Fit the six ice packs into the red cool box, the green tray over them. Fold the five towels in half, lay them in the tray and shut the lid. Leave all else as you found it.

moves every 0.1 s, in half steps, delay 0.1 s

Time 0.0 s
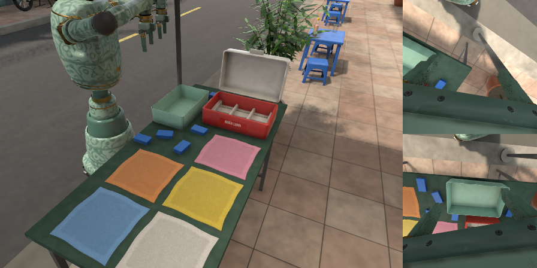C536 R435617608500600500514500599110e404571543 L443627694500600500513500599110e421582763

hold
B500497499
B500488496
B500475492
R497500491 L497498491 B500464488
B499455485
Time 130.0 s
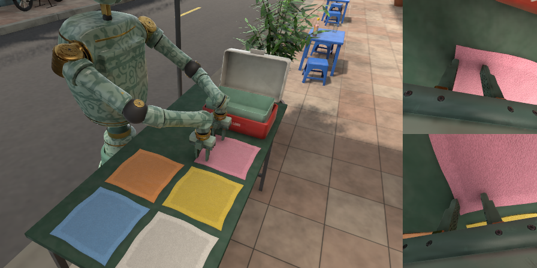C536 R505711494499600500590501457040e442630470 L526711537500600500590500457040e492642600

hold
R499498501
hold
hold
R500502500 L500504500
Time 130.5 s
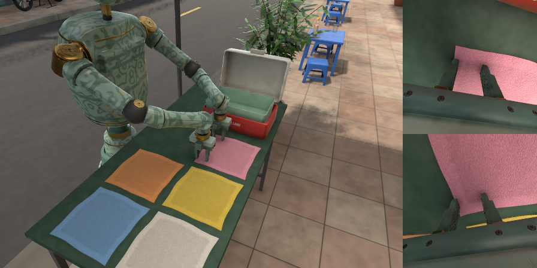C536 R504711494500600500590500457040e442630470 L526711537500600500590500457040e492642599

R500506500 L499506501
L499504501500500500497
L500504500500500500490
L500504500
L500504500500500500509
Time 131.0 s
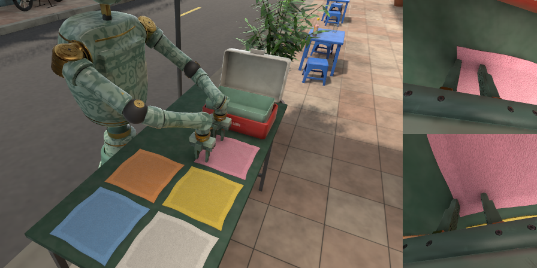C536 R504712494500600500590500457040e442630471 L526712537500600500590500457031e492642599

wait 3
R500502500
R500504500
hold
hold
R500502500500500500497 L499504501500500500497
hold
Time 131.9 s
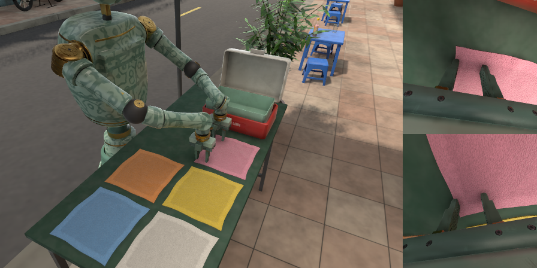C536 R504712494500600500590500457040e442631471 L526712537500600500590500457040e492642599

R500504500500500500497 L499504501500500500497
hold
R499502501500500500497 L500504500500500500497
hold
R500504500500500500497 L500504500500498500497
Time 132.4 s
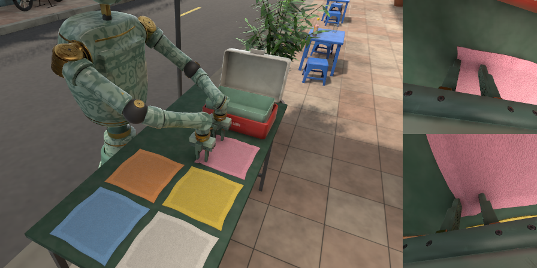C536 R505712494500600500590500457033e442631471 L526712537500600500590500457033e492642599

hold
R500502500500500500497 L500504500500500500497
hold
R500504500500500500497 L500504500500500500497
hold
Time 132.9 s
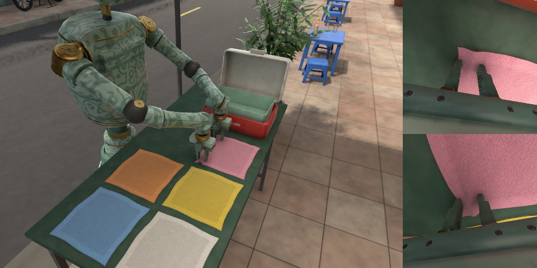C536 R505712494500600500590500457026e442630471 L526712537500600500590500457027e492642599

R499502501500500500497 L499504501500500500497
hold
R500504500500500500497 L499504501500500500497
hold
R500502500500500500497 L500504500500500500497
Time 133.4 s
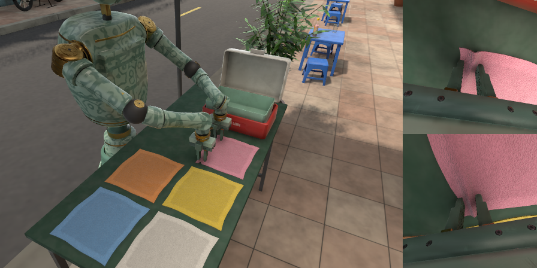C536 R505712494500600499590500457022e442631471 L526712537500600500590500457023e492642599

hold
R500504500500500500497 L500504500500500500497
hold
R499502499501500501497 L499504501500500500497
hold
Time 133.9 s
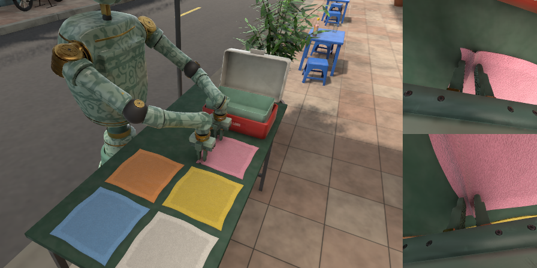C536 R505712494500600500590500457015e442630471 L526712537500600500590500457016e492642599

R500504500500502500497 L500504500500500500497
hold
R497502500500500500497 L499504501500500500497
hold
R500504500500500500497 L499504501500500500497
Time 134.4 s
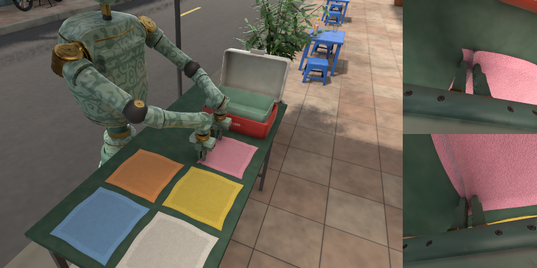C536 R505712494500600500590500457009e442631471 L526712537500600499590500457012e492642599

hold
L500504500503500500497
hold
L500504500500498500500
hold
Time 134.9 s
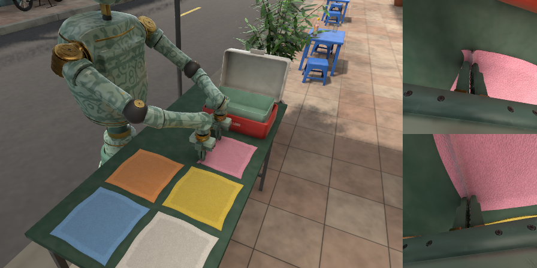C536 R505712494500600500590500457004e442631471 L526712537500600501590500457004e492642598

hold
hold
R490486504500500500497e491502484 L489488505500500500497
R479472509 L477474511
R463470516 L463472519
R450476523 L448480524
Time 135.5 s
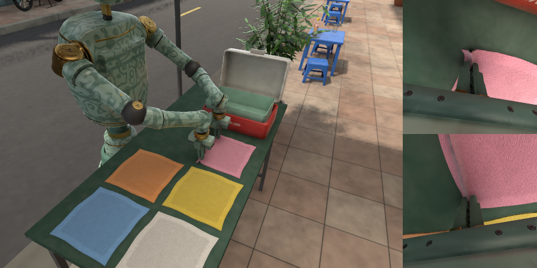C536 R503709495500600500590500457004e441630468 L524709538500600500590500457003e492642602

R441486525 L443490527
R438494528 L440494529
R437498529 L438496531
R437496529 L437498529
R436496528 L437498529
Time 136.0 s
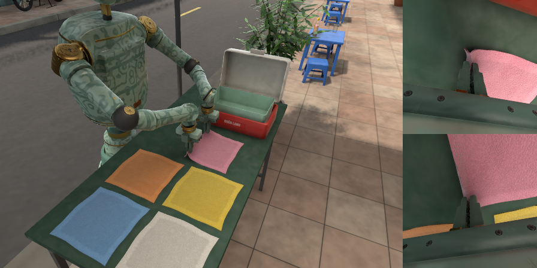C536 R488706502501600500590499457004e435631458 L510706545500600500590499457003e490644615

R437498527 L440498529
R438498528 L440496529
R438498528e495496489 L438498531e484510532
R437498529e496496490 L438498531
R438496528e499494493 L441498528
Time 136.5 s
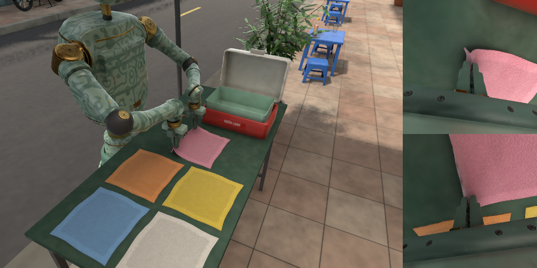C536 R472705510501600500590499457004e431632454 L493705552500600500590500457003e487646625

R440496527500500503500e502492496 L443496527
R446498524 L446498527
R450498523 L451498524
R456498520e504498502 L458498520
R463498516e511488503 L466498516
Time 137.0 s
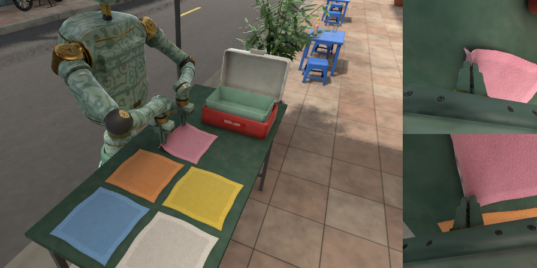C536 R457704517500600500590500457004e430631453 L478704560500600500590500457003e483647632

R473498512 L473500515
R484498507 L484500509
hold
R497500500
hold
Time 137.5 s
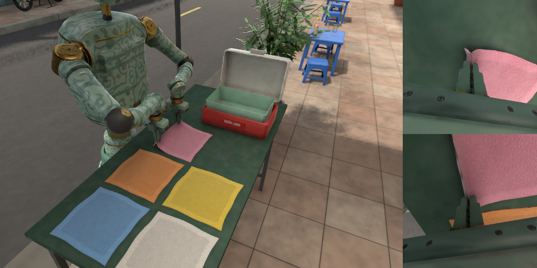C536 R451704520500600500590500457004e431630453 L472704562500600500590500457003e481647634

hold
R503482497 L504482499
R506462494 L507462496
R510448493 L511448495
R513442493 L514440495
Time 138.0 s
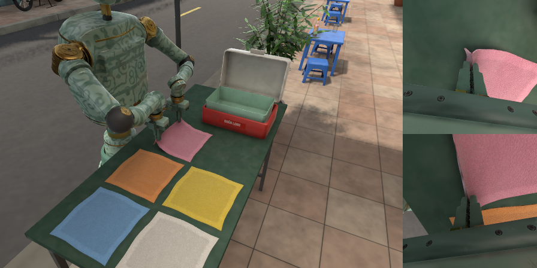C536 R451700520500600500590500457004e432628452 L473700562500600500590500457003e483646634

R514436492 L514436495
R514434492 L514436495
R512436492499498501500 L513436493
R512436492 L514436495
R513436493 L514434495
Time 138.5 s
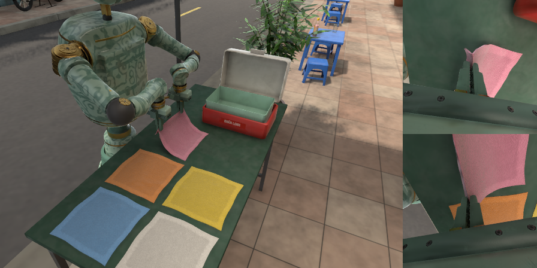C536 R455684518500600500590500457004e435617450 L477684560500600500590500457003e492637631

R513436493 L514434495e530458485
R510436493 L511436495
R506438494 L509438495
R504442496 L507444496
R503450497 L504450499
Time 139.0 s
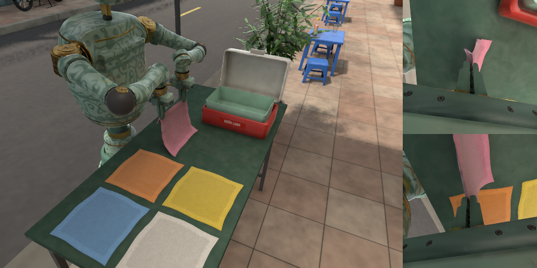C536 R459667516500600500590500457004e437606448 L480667558500600500590500457003e500625627

R503456497 L503456500
R501464499 L503464500500500500500
R501470499 L503472500
R500478497 L500478500
R499488499 L500488500
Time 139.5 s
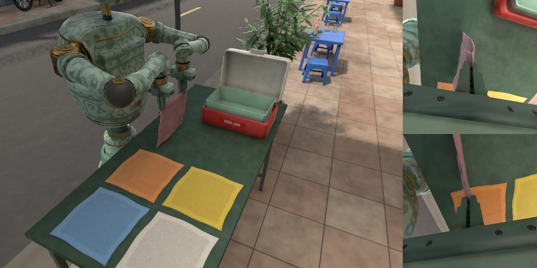C536 R460656516500600500590500457004e438599447 L481656558500600500590500457003e504616625

L500496500
hold
hold
hold
hold
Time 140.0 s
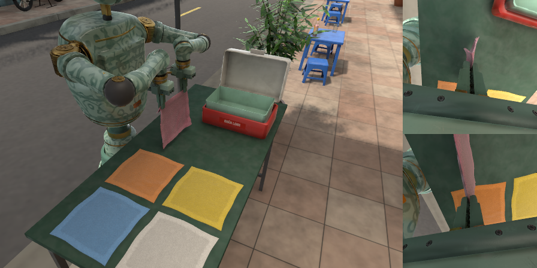C536 R460654516500600500590500457004e438598447 L481654558500600500590500457003e505614625

hold
hold
hold
hold
hold
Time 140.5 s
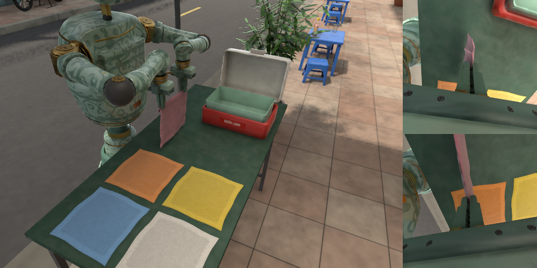C536 R460654516500600500590500457004e438598447 L481654558500600500590500457003e505614625

hold
hold
hold
hold
hold
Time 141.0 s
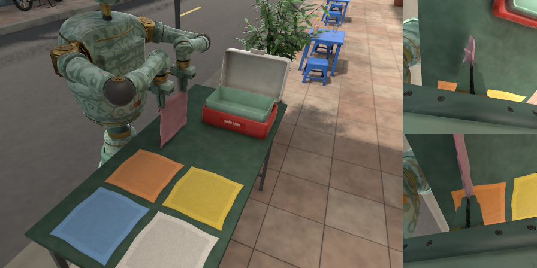C536 R460654516500600500590500457004e438598447 L481654558500600500590500457003e505614625

hold
hold
hold
hold
hold
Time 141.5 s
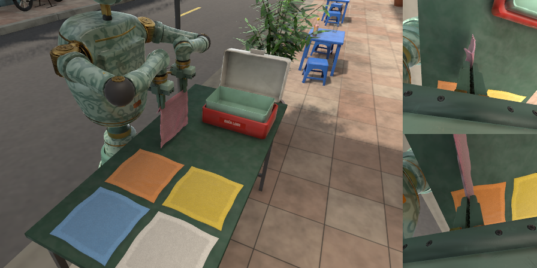C536 R460654516500600500590500457004e438598447 L481654558500600500590500457003e505614625

hold
hold
hold
hold
hold
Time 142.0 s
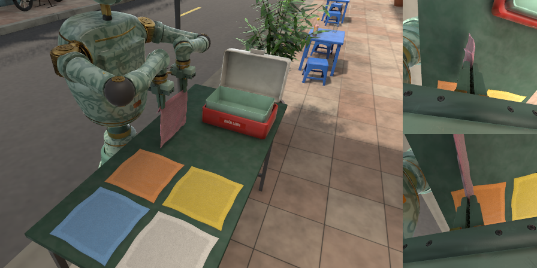C536 R460654516500600500590500457004e438598447 L481654558500600500590500457003e505614625

hold
hold
hold
hold
hold
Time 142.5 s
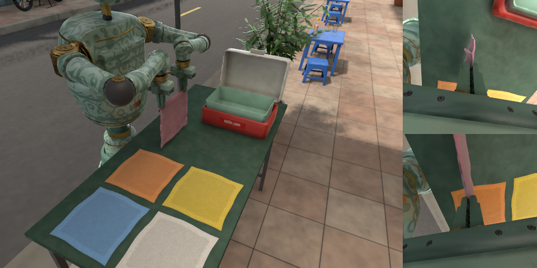C536 R460654516500600500590500457004e438598447 L481654558500600500590500457003e505614625

hold
hold
hold
hold
hold
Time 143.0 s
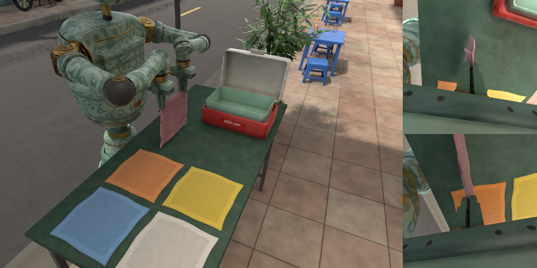C536 R460654516500600500590500457004e438598447 L481654558500600500590500457003e505614625

hold
hold
hold
hold
hold
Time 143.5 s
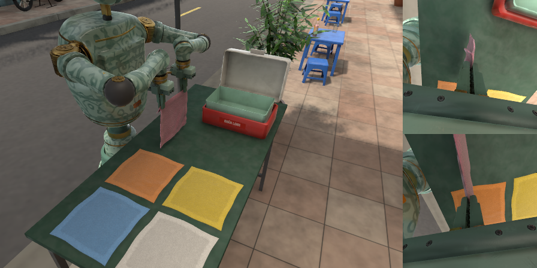C536 R460654516500600500590500457004e438598447 L481654558500600500590500457003e505614625

hold
hold
R509508495 L509508497
R519516491 L517516492e494522497
R524524488 L526524489
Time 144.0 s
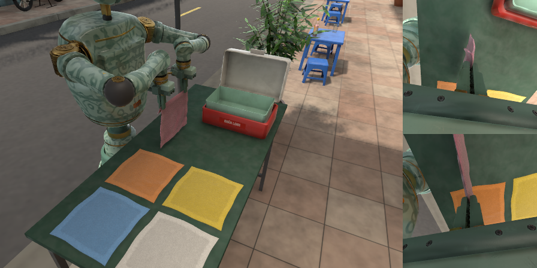C536 R461655515500600500590500457004e438598447 L483655557500600500590500457003e505614625

R530526485 L531528487
R534526484 L533528485
R536526483 L534526484
R536526483 L536526483
R536528483 L537528484
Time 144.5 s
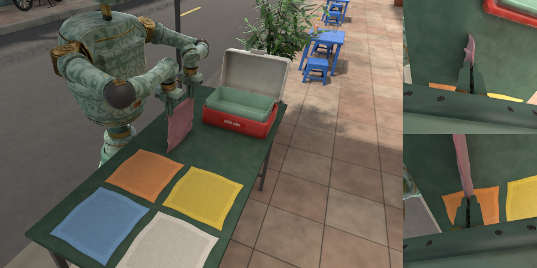C536 R469661511499600500590501457004e437601447 L491662553499600500590501457003e503621624

R533530483 L533530485
R532534484e498524504 L533532485e488532487
R530534485 L531534487
R530534485 L531536487
R533534485 L531536487
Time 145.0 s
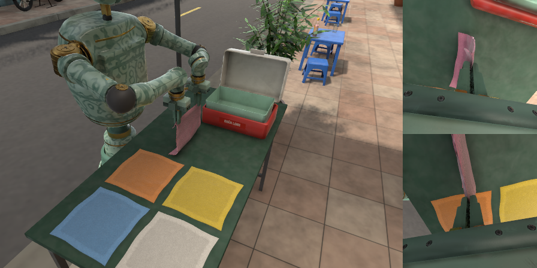C536 R478669507499600500590501457004e438605448 L500669549499600500590501457003e500628621

R533536485 L531536487
R530536485 L530536485
R530534485500500497500 L530534485
R530534485 L529534487
R530534485 L530534488
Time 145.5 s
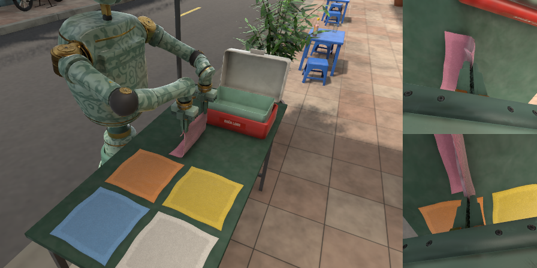C536 R486678503500600500590501457004e439609451 L508678545499600500590501457003e498634617

R530532485 L529534487
R529532487 L527532488
R524528488 L524528488e488520481
R520524489 L521526491
R517520492 L516520493
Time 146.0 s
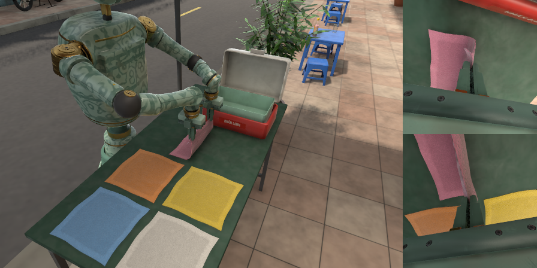C536 R493686500500600500590500457004e440613454 L515686542499600500590500457003e495638612

R513516493 L514516495
R507508496
hold
hold
L499500501
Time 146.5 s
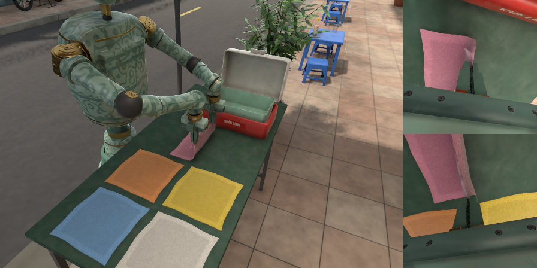C536 R496689499500600500590500457004e441615456 L518689541500600500590500457003e494640609

hold
R494502503 L494502503
R484508507 L484506507
R474512511 L474510513
R467516515 L464514517
R463520519 L460518519
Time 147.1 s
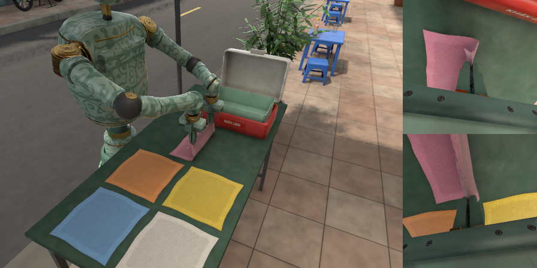C536 R493691500500600500590500457004e440616455 L515691542500600500590500457003e493641612

R460522519 L458520520
R461524517 L458522520
R461526517 L458524520
R464528517 L461528520
R466528516 L464530517
